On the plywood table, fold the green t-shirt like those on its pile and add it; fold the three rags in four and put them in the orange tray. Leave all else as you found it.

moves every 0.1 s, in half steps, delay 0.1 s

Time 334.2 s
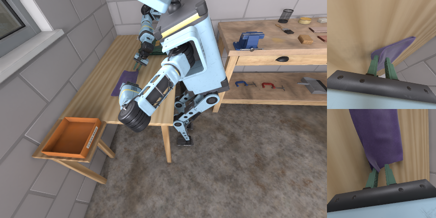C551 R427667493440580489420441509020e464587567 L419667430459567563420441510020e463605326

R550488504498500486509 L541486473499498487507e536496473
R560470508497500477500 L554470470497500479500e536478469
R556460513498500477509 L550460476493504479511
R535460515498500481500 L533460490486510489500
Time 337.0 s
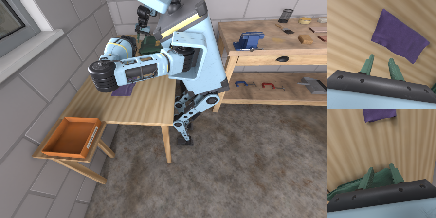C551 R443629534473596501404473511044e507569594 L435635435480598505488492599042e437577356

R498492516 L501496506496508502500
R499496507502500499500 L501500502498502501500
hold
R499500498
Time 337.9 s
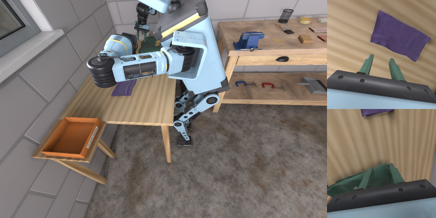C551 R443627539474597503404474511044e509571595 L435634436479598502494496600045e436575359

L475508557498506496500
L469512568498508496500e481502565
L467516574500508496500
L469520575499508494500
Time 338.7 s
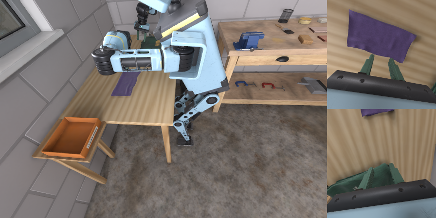C551 R443627539474597503404474511044e509571595 L423641463487599501504499600041e430579386

L480538568496506495500
L481542567494504496500
L484550564494504496500
L486554558495504498500
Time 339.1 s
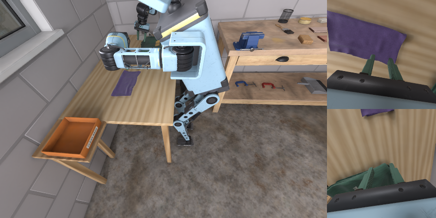C551 R443627538474597503404474511044e509571595 L419649478491600499509502600037e430585403

L489550549495502498500
L492544541495502498497
L493534529
L496526521
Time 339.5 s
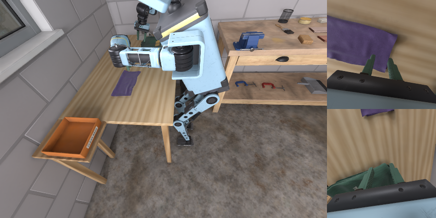C551 R443627539474597503404474511044e509571595 L416659489494600494511506599034e435592418

L498512510500500500500
L501504502
hold
L500500500
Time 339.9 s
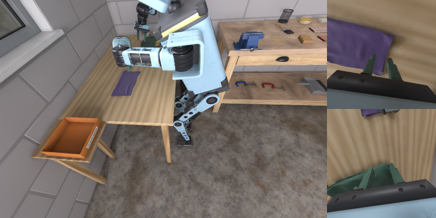C551 R443627539474597503404474511044e509571595 L416663492494600494511507599034e437594422

hold
L501506502
L503514503
L503522503
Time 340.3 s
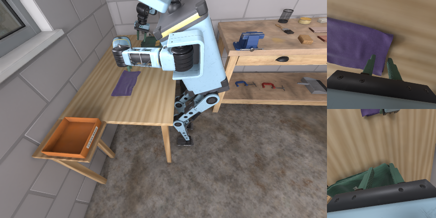C551 R443627539474597503404474511044e509571595 L416664492494600494511507599034e437595422

L503526503
L503526501
L502522499
L500516500
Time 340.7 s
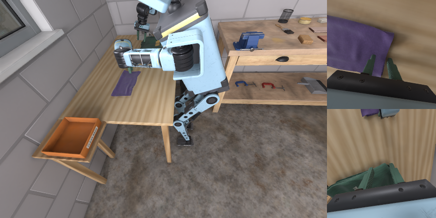C551 R443627539474597503404474511044e509571595 L417669493494600494511507599034e437598423

L500512500
hold
L500506500500500500497
L499506498
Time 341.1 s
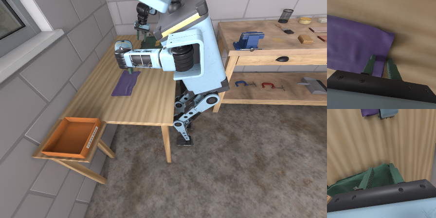C551 R443626538474597503404474511044e509571595 L417670493494600494512506599034e438599423

L500506496498500501494
L499506494
L498506490497500499495
hold
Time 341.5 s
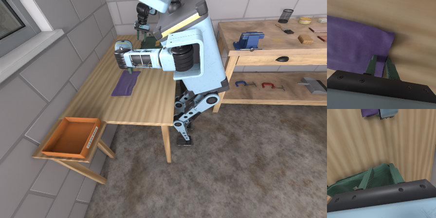C551 R443627539474597503404474511044e509571595 L417670493494600495512506599023e438599423

L498506490498500501495
L499506487
L498506490498500501496
L499506492
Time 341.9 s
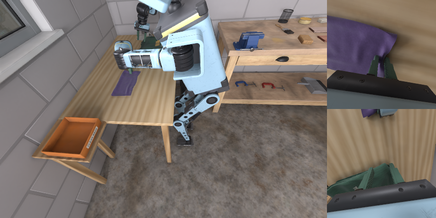C551 R443627538474597503404474511044e509571595 L416670491494600494512507599014e437599422

L499506494500500500493
L498506490500500500493
L500506489
L498506490
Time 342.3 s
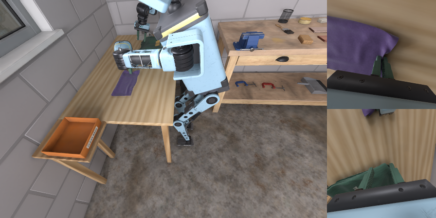C551 R443627538474597503404474511044e509571595 L416670490494600494512506599006e436598421

hold
L498506496497500499490
hold
L499506498500500500500
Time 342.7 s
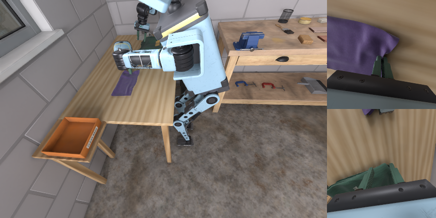C551 R443627539474597503404474511044e509571595 L416670489494600493512507599005e436598420

hold
hold
L500492496502500499500
L499478494504500500500
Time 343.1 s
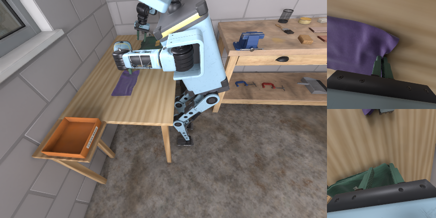C551 R443627539474597503404474511044e509571595 L416670489494600494512507599005e436598420

L498460490506500499500
L497450484508500499500
L497448477510500498500
L494448472511500500500
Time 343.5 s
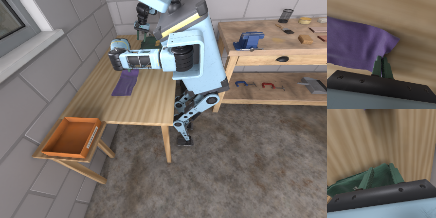C551 R443627539474597503404474511044e509571595 L416661486494600499512501599005e434594414

R500500500 L494454466510500498500e485470441
L495458463512500497500
L495462459512500497500
L493466455513500499500
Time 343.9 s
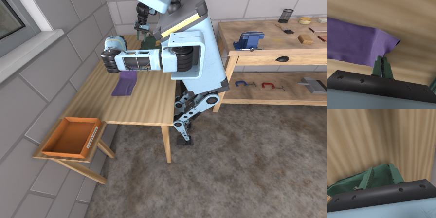C551 R443627539474597503404474511044e509571595 L415652479495600508512493599005e430589401

L492470453513500499500
L494474452512500497500
L494480457510500498500
L495486463508500499500
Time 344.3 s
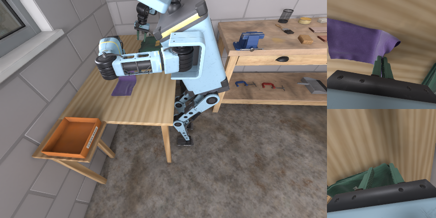C551 R443626539474597503404474511044e509571595 L413645469497599517512484598005e429587386

L496492471506500499500
L497494477506500499500
L499498487
hold
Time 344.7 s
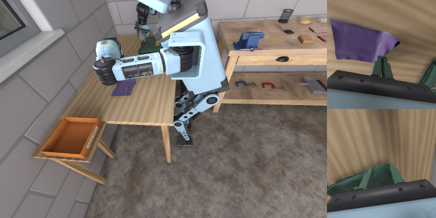C551 R443627539474597503404474511044e509571595 L413643463497598521511479597005e430587377

hold
hold
hold
hold
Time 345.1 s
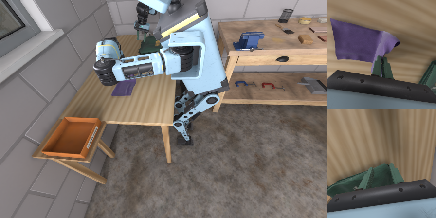C551 R443627539474597503404474511044e509571595 L413644463497598521511479597005e430587376

hold
hold
L499502487504500498500
L496504471508500499500
L493508455514500498500
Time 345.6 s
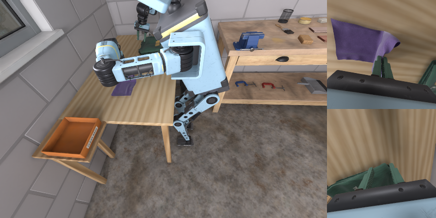C551 R443627539474597503404474511044e509571595 L412644461498597523511477597005e431587375

L494512446519500498500
L493516444521500497500
L493520444521500497500
L492526447519500498500
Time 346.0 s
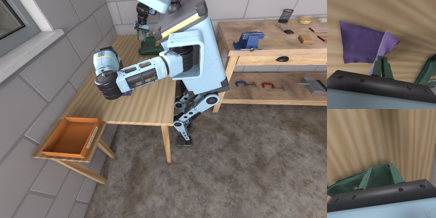C551 R443626538474597503404474511044e509571595 L411647450499593536511464593005e435592359

L493530450519500498500
L492534453521500497500e539524444
L494538457521500497500
L495542459521500497500
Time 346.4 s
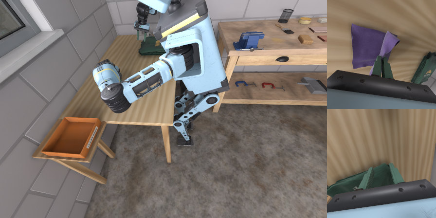C551 R443626539474596503404474511044e509571595 L409653439500587549510451586005e443598345

L496544460523500497500
L494540467521500497500
L495534474519500498500
L496528482514498498500
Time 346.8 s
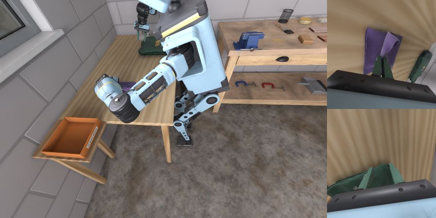C551 R443626538474597503404474511044e509571595 L408662432502578562509438578005e451605337

L499520487511498500500
L500510496
hold
hold
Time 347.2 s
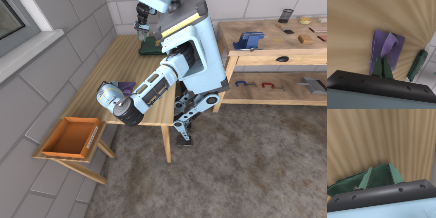C551 R443626539474597503404474511044e509571595 L408666429502574567509433574005e455608335

hold
L500500500500500500510
hold
L500498500500502500509
hold
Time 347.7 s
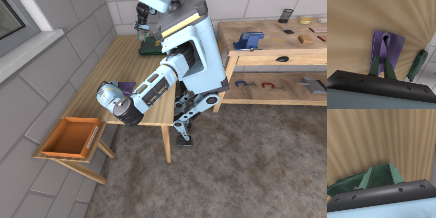C551 R443627539474597503404474511044e509571595 L408666429502574567509433574015e455608335

L500498500500500500493
L499498487
L498498470500500500511
L495492454494500501500
